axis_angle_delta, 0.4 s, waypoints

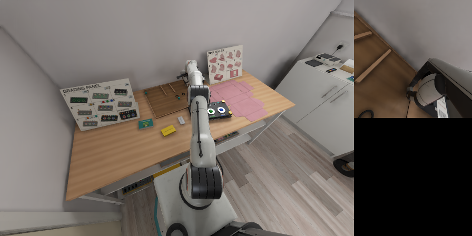R 886 -351 38, 3 -24 -97, 100 -5 4, 3, tips 21 48 176, 22 83 178, 9 62 93, -14 58 83, -30 58 75. Base. Camera 13 125 732, 57 -25 -78, -40 -92 0

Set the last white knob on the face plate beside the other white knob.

position: -4.6 -0.6 5.7; rotation: 0.52 0.85 -0.01 0.1; gripper: 0.0; thumb: 0.1 0.8 -0.2; index: 0.1 -0.7 -0.2; middle: 0.0 0.1 -0.1; ring: 0.0 0.3 -0.1; little: 0.0 0.1 -0.1
base: 0.0 0.0 0.0
